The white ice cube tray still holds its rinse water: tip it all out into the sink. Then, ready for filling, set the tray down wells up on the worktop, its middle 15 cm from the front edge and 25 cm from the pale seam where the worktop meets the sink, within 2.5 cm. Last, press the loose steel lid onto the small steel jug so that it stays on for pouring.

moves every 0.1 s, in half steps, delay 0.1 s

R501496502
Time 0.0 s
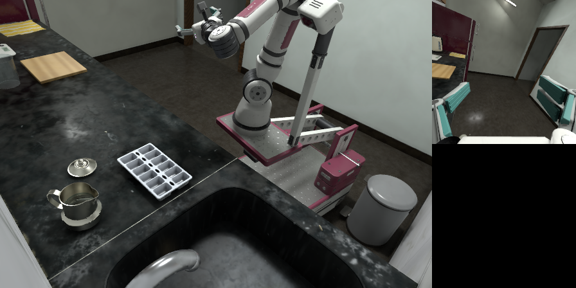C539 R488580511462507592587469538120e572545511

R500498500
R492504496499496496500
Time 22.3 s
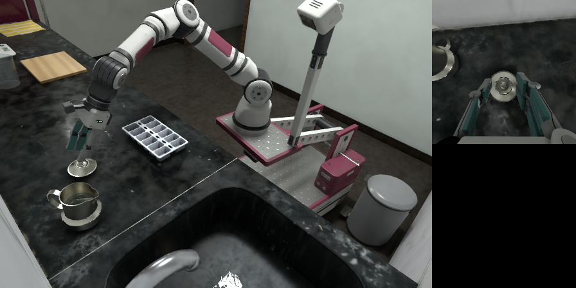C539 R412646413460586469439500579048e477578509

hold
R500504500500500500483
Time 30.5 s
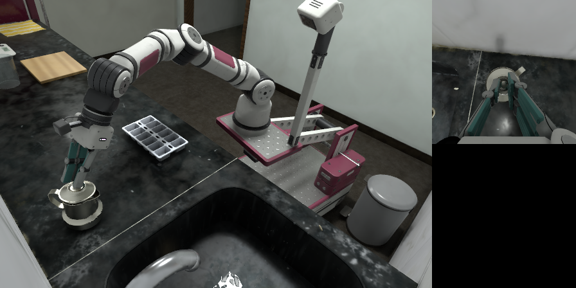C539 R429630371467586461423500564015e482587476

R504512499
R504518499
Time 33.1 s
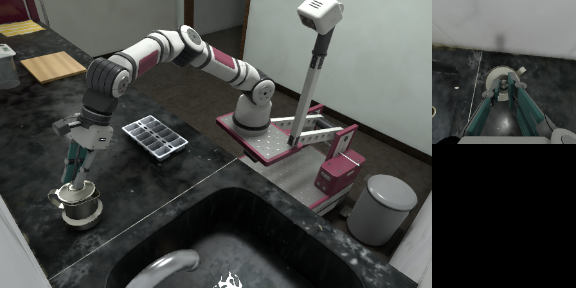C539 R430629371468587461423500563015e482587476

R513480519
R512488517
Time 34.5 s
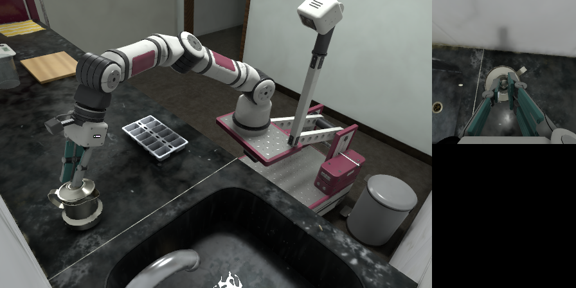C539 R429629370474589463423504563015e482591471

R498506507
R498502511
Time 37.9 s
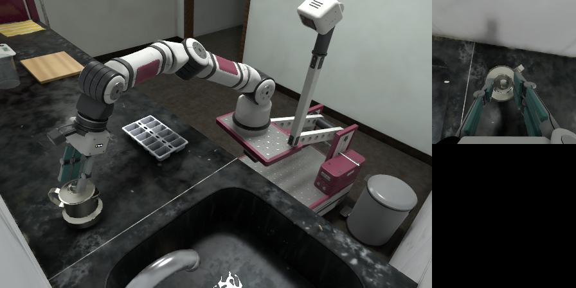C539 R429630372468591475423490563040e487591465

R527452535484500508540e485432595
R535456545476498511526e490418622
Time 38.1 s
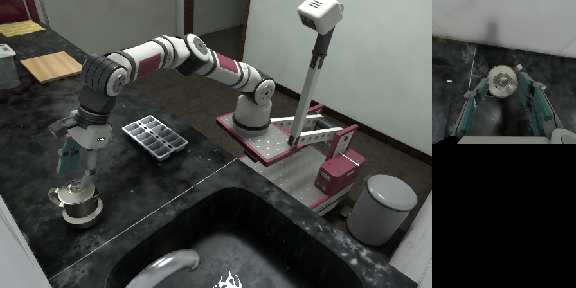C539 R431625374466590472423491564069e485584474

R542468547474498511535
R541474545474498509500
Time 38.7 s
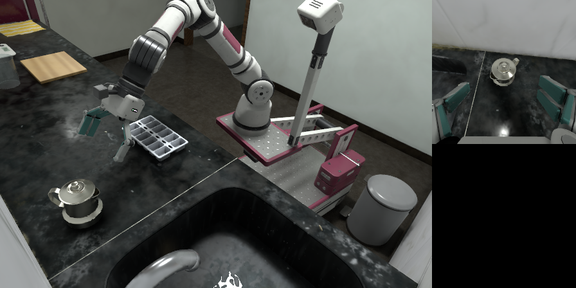C539 R441618386458576451423498564120e491566501

R506494504497500499500
hold
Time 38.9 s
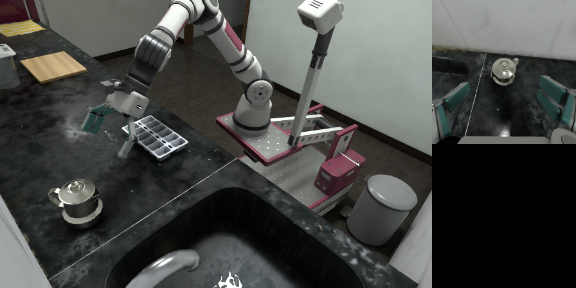C539 R442617388457574449423499564120e492564504

hold
hold
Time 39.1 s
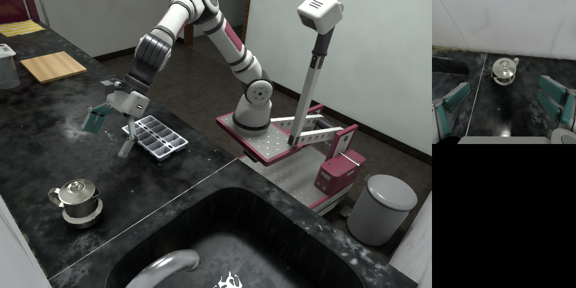C539 R442617388457574449423500564120e492564504

R501496502
hold
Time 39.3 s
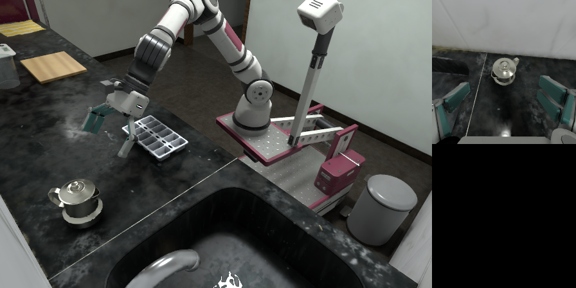C539 R442617388457575449423500564120e492564504

hold
hold
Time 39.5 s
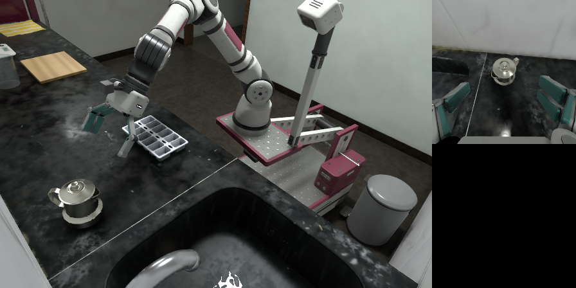C539 R442617388457575449423500564120e492564504

hold
hold
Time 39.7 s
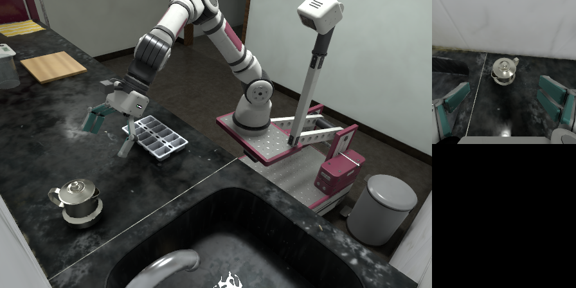C539 R442617388457575449423500564120e492564504

hold
hold
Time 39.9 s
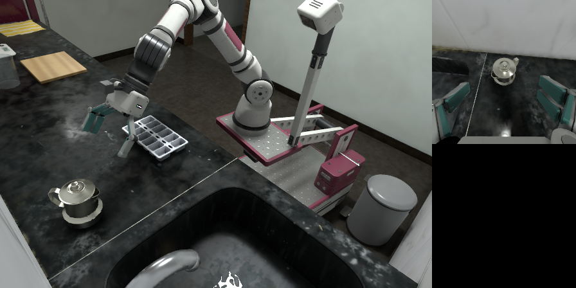C539 R442617388457575449423500564120e492564504

hold
hold
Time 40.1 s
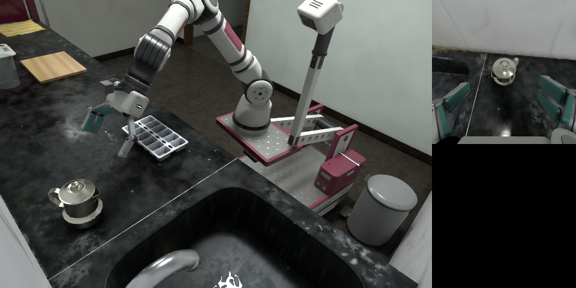C539 R442617388457575449423500564120e492564504

hold
hold
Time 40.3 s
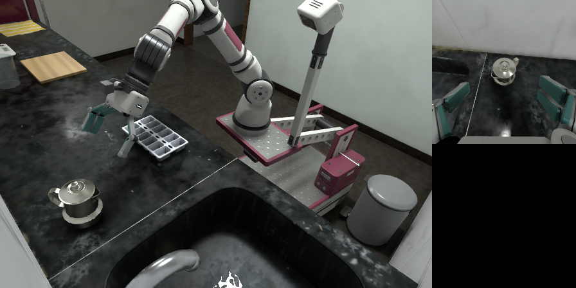C539 R442617388457575449423500564120e492564504

done
